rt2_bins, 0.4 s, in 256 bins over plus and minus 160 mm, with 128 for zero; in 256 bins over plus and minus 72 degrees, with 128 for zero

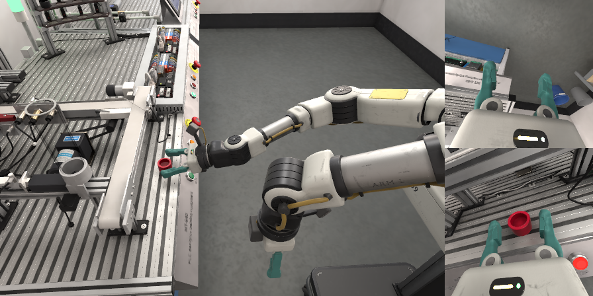R 727 -274 823, 96 -6 -27, -6 -100 0, 64. L 506 11 880, 0 0 -100, 0 100 0, 72. Camera 616 247 1384, -5 -71 -70, -100 6 1

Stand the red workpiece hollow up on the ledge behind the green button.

0 81 131 158 128 128 128 30 128 128 128 128 128 128 0
